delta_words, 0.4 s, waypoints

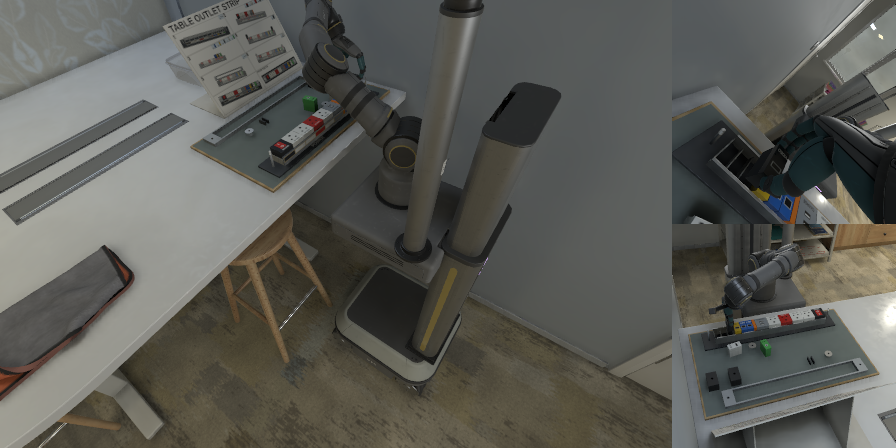R 23 497 1020, -1 100 -2, 80 -1 -59, 40, tips 13 10 104, 18 62 105, 3 63 105. Base. Camera 1607, -5 77 64, 100 6 0

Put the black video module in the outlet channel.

R right 1 down 9 near 2 tipleft 1 close 15t501518497i500488497m500494499 B500500500
